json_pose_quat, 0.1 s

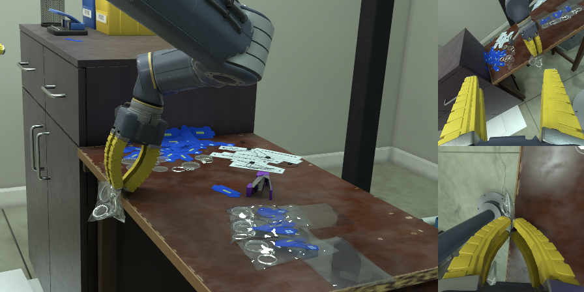R 553 55 12, -26 16 -95, 82 -49 -31, 2. L 448 288 219, 70 -54 -46, -70 -62 -35, 110. Camera -325 -728 450, 81 51 -28, 55 -84 5
{"right": {"position": [0.553, 0.055, 0.012], "rotation": [0.137, -0.859, -0.487, 0.076], "gripper": 0.002}, "left": {"position": [0.448, 0.288, 0.219], "rotation": [0.066, 0.736, -0.432, 0.517], "gripper": 0.110}}

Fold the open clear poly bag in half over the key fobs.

{"right": {"position": [0.574, 0.044, 0.012], "rotation": [0.136, -0.859, -0.488, 0.075], "gripper": 0.005}}
